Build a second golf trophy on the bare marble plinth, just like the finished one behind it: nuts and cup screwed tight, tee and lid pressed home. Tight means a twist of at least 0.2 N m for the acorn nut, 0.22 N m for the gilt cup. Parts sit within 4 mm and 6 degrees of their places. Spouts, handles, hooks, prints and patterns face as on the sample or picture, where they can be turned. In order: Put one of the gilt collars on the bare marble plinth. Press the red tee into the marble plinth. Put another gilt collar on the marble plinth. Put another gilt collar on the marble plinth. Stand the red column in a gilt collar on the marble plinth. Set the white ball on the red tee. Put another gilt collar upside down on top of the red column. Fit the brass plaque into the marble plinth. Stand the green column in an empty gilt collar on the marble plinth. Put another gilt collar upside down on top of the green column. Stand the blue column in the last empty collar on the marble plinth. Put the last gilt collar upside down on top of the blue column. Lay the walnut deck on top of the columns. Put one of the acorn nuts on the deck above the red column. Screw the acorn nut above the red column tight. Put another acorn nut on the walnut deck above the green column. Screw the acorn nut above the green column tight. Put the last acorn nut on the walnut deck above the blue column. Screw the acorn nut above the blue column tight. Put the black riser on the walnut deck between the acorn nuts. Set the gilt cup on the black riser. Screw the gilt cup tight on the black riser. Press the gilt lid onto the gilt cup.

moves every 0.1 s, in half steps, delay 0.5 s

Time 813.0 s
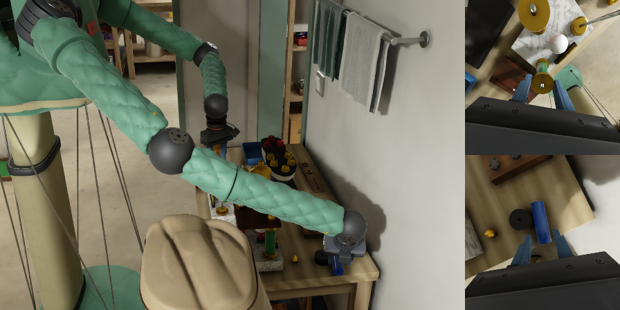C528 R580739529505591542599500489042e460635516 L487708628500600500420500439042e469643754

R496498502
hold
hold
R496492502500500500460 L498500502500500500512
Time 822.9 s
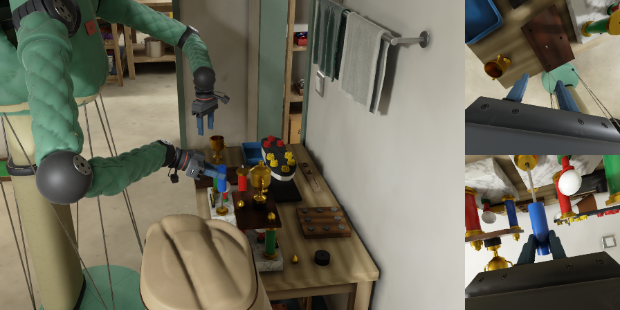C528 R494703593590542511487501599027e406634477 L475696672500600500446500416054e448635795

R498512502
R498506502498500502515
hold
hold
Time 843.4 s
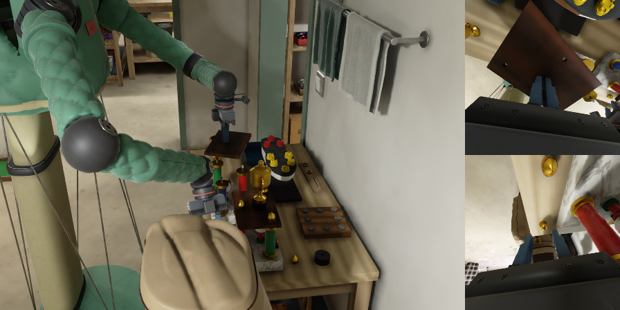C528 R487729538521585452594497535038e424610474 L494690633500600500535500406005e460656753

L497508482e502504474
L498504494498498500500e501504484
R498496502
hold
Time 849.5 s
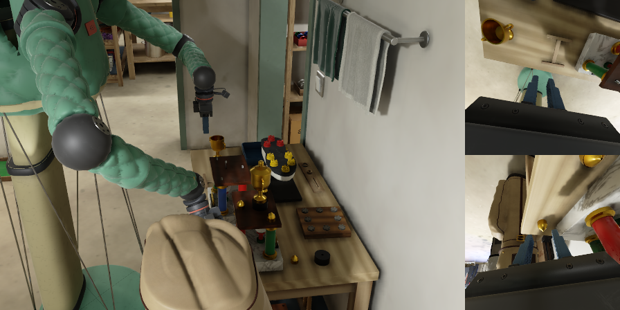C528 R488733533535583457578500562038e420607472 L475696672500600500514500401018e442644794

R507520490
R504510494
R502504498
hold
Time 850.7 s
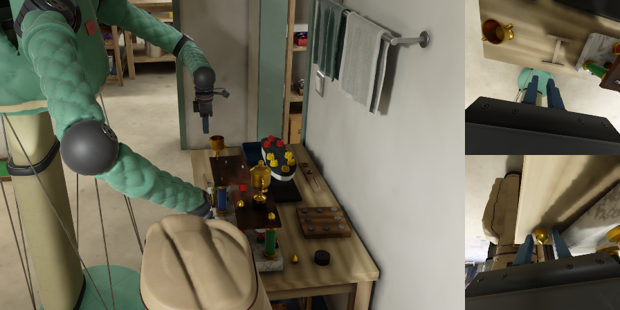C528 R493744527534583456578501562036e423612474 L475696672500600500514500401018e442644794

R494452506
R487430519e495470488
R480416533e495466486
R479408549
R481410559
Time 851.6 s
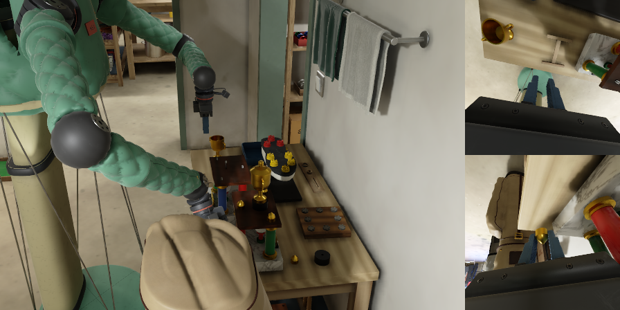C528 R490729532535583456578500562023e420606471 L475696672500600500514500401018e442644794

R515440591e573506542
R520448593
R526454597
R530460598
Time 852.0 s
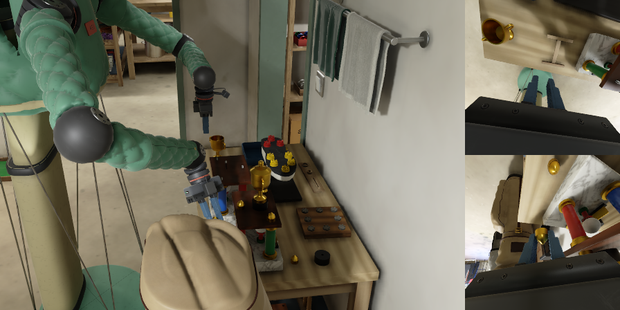C528 R488711547534583456578500562023e422603471 L475696672500600500514500401018e442644794

R532470598
R534476602e585524581
R534482604e583522585
R536488600e575524588
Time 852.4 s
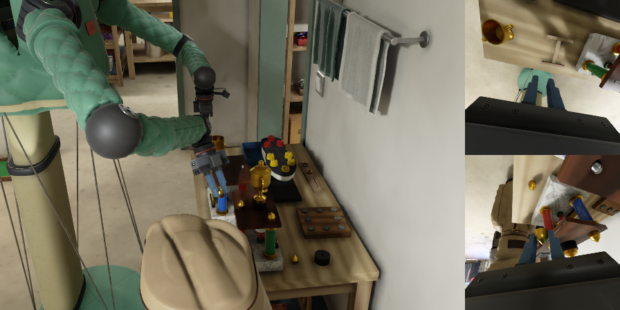C528 R494698569534583456579501562023e440606482 L475696672500600500514500401018e442644794

R536498598500500498500e567528588
R531506590e559528587
R522508567
R513510543
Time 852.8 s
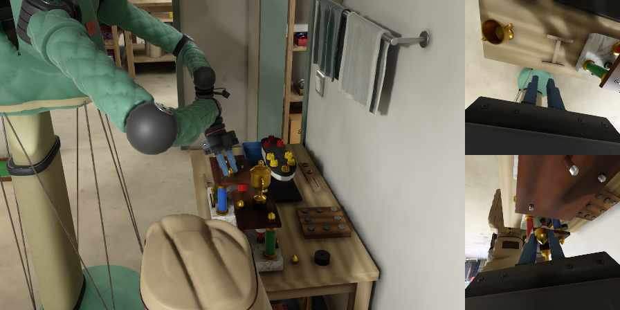C528 R502693591534583456579501561023e457611498 L475696672500600500514500401018e442644794

R505508520
R500508508
hold
hold
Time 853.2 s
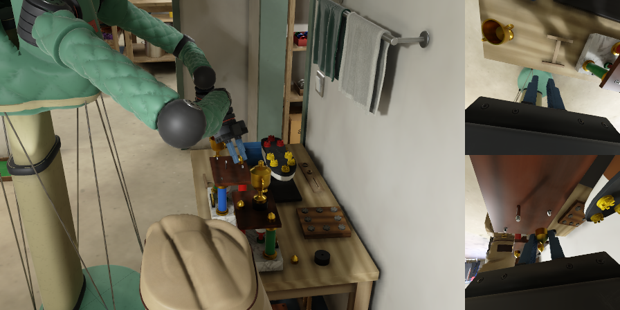C528 R509694608534583455579500561023e467615511 L475696672500600500514500401018e442644794

hold
hold
hold
R498498498
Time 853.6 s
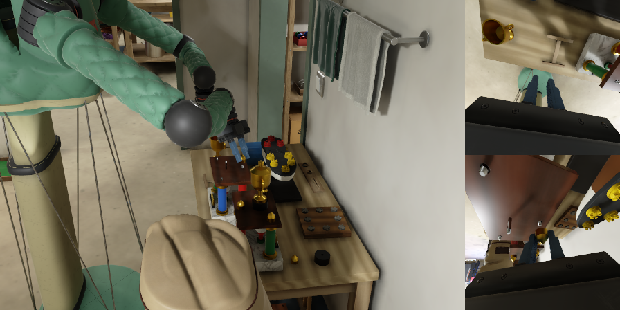C528 R510696613534583455579500561023e471618517 L475696672500600500514500401018e442644794

hold
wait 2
R498500500
R498504500
R500508498500500502500
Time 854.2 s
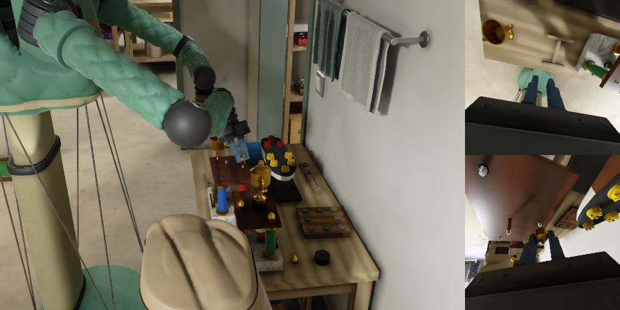C528 R510696612535583456579500561023e470618517 L475696672500600500514500401018e442644794

R500508498
R498508498
R498508500
R498508500
R498508500
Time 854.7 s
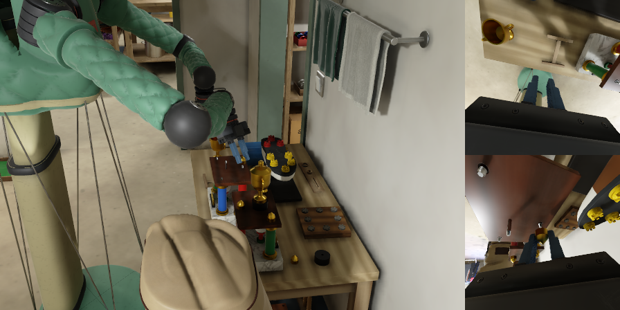C528 R510698612534583456579501561023e470618517 L475696672500600500514500401018e442644794

R498508500
R498506500
R498496500
hold
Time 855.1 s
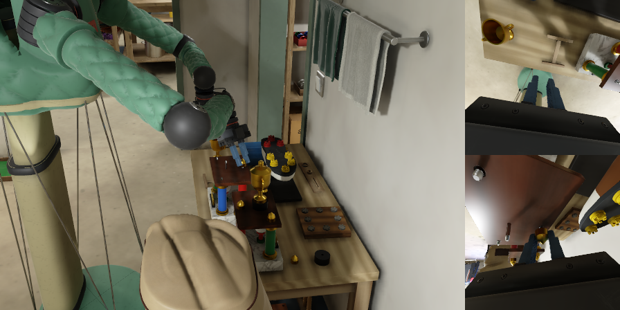C528 R510700612534583456579501561023e470619517 L475696672500600500514500401018e442644794

hold
hold
hold
hold
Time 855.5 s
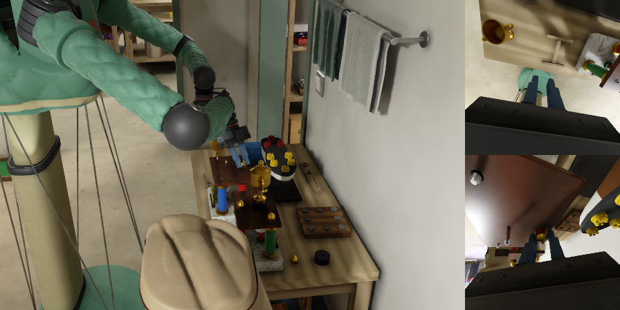C528 R510701612534583456579501561023e470620517 L475696672500600500514500401018e442644794

R498496500500500500510
hold
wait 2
R498498500
hold
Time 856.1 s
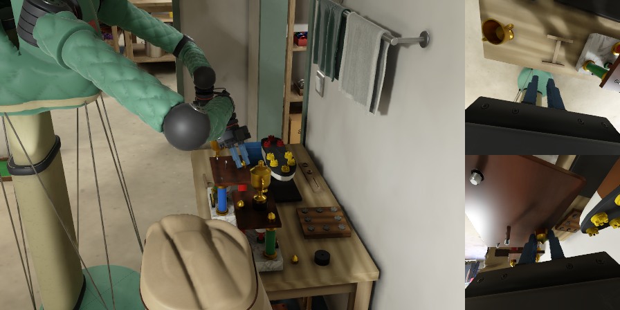C528 R510701612534583456579501561023e470620517 L475696672500600500514500401018e442644794

hold
R490482509
R483466517500498500500
R481460521503488510500
R483462519503476522505
R487470511506466530500
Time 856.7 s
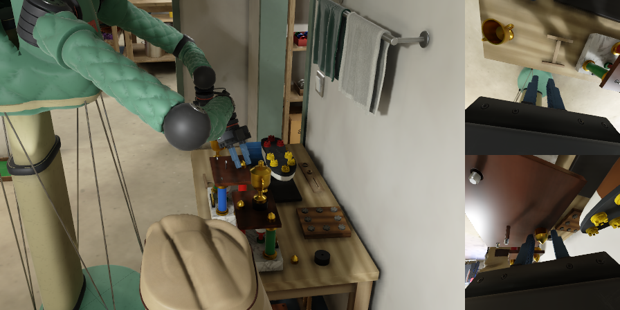C528 R511701612534583456579501561033e470620517 L475696672500600500514500401018e442644794

R492480502508458534500
R498486498510454533500
R500488496512454531500
R502490496512452529500
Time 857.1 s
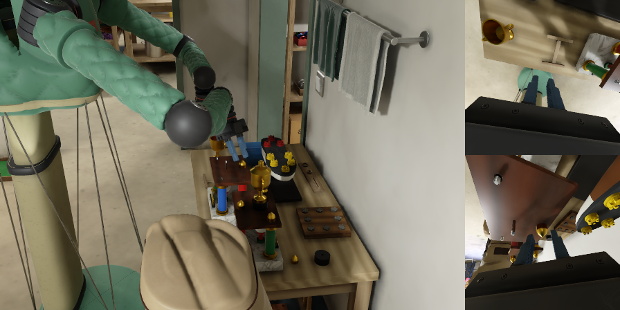C528 R507694616531586460573506568033e471617517 L475696672500600500514500401018e442644794

R502492496514452527500
R504492496518450525500
R506492494517452523500
R506492494515458519500
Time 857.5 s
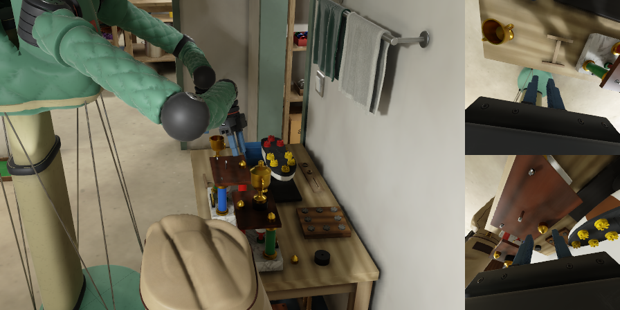C528 R507691616519595475543515589038e469609510 L475696672500600500514500401018e442644794

R502492494513468513500e493488488
R502494496510476507500e498490494
R500496498506486504500
hold
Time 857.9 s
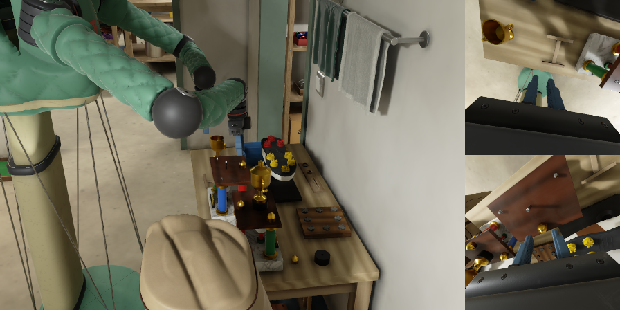C528 R508690615508599490510509599038e466606505 L475696672500600500514500401018e442644794

hold
hold
hold
hold
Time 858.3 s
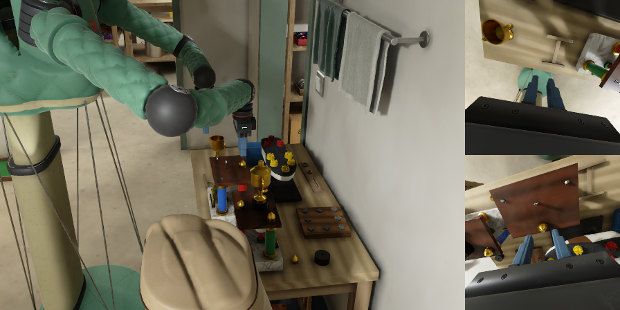C528 R509689614501600500486500599038e463602500 L475696672500600500514500401018e442644794

R498496502
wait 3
R496516502500500502500
R498536502
R498544502
R498544500
R498534500
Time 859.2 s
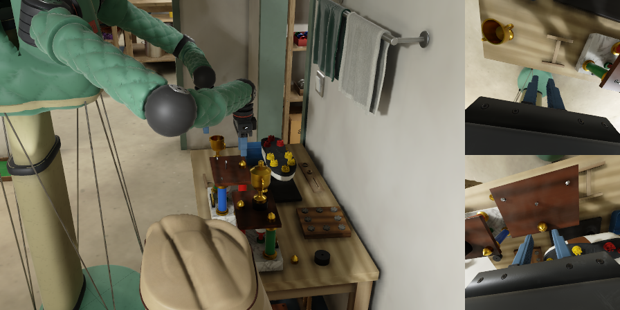C528 R509689614501600500486500599038e463602500 L475696672500600500514500401018e442644794

R496526502
R496516502
R498508502
hold
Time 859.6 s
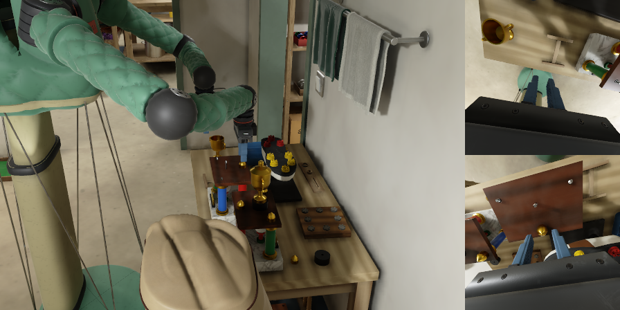C528 R509697614499600500486500599038e463606502 L475696672500600500514500401018e442644794

hold
R498496500498498500462
hold
R498498502500500500500
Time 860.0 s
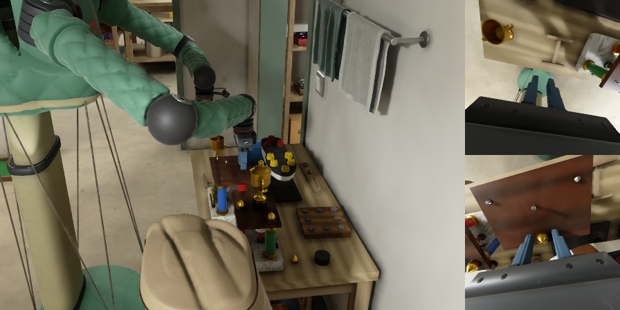C528 R509702614499600500486500599038e463609503 L475696672500600500514500401018e442644794

R496498502
hold
hold
hold
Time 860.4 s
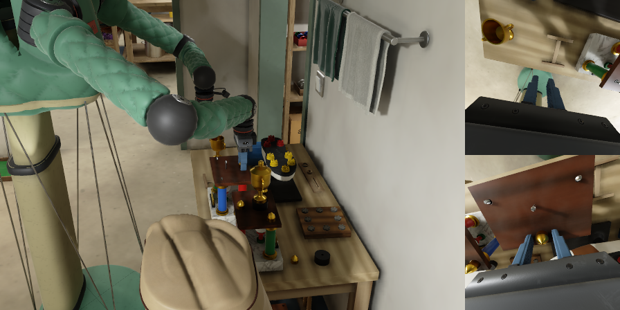C528 R509703614499600499485500599032e463609503 L475696672500600500514500401018e442644794

R496500502500508500500
R496500502500546500500
R496500502500586500500e494524504
R496500502500604500500
R496500502500610500500
R496500502500612500500
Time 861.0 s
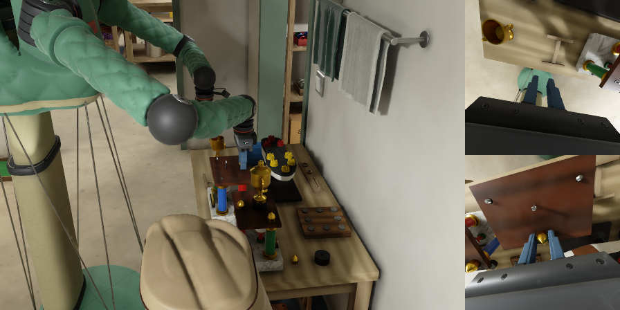C528 R509703614500600499486501599024e463609503 L475696672500600500514500401018e442644794

R496500502500612500500e492530506
R496500502500612500500
R498500502500610500500
R498500502500610500500
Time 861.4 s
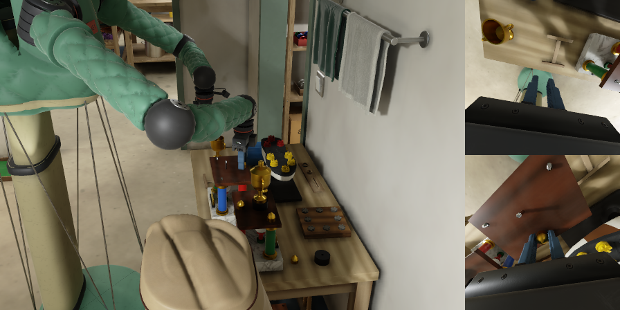C528 R509703613499600500547501588024e460614502 L475696672500600500514500401018e442644794

R498500502500612500500e488534509
R498500502500612500500
R498500502500612500500
R498500502500610500500e491534511
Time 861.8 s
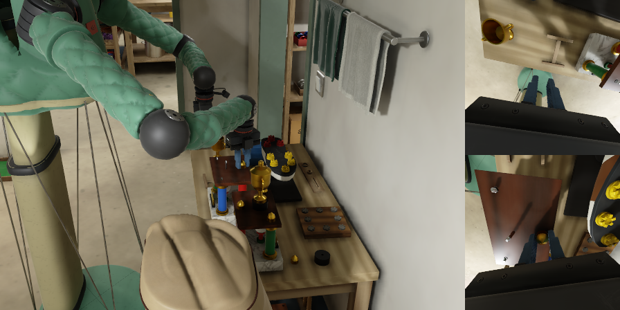C528 R509703613499600500597501525024e457620502 L475696672500600500514500401018e442644794

R498500502500610500500
R498500502500610500500
R498500502500612500500
R498500502500610500500e489536515
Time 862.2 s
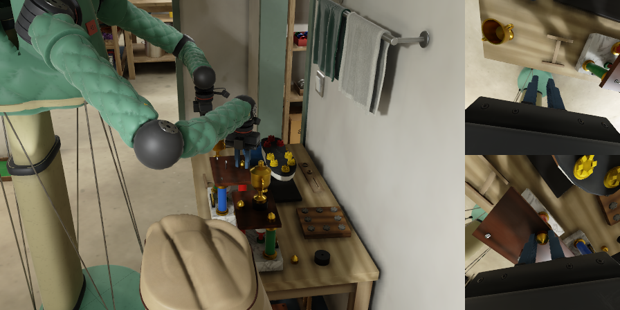C528 R509703613500600501589501455024e454625502 L475696672500600500514500401018e442644794

R498500502500610500500
R498500502500612500500
R498500502500610500500e485540519
R498500502500610500500
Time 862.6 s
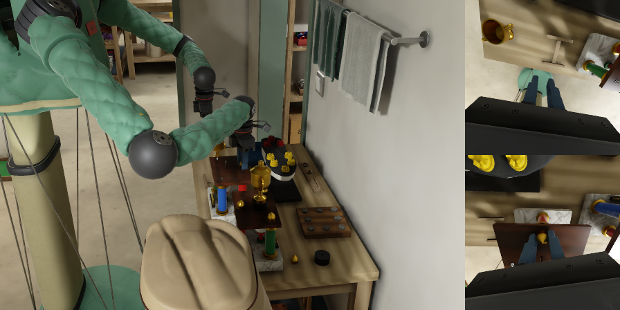C528 R509703613500600501527501404024e450632502 L475696672500600500514500401018e442644794

R498500502500608500500
R498500502500590500500
R498500502500564500500e493526516
R498500502500534500500
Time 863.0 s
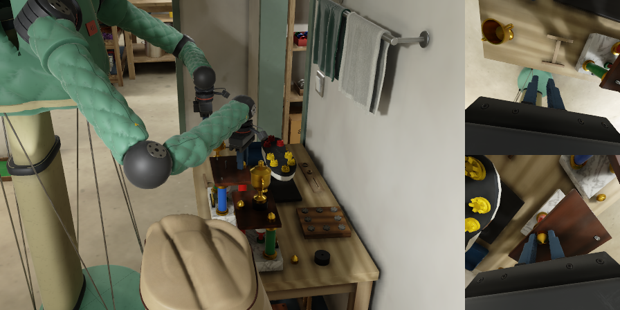C528 R509703614501600500440501420024e445642505 L475696672500600500514500401018e442644794

hold
hold
R498500502500500500510
hold
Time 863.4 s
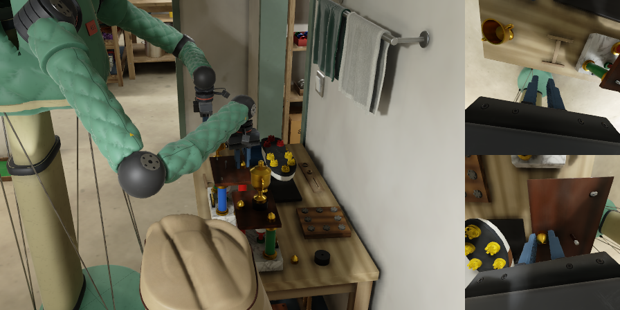C528 R509703614501600500402501479024e441649507 L475696672500600500514500401018e442644794

hold
hold
R498498500500492500500
R496496500500454500500
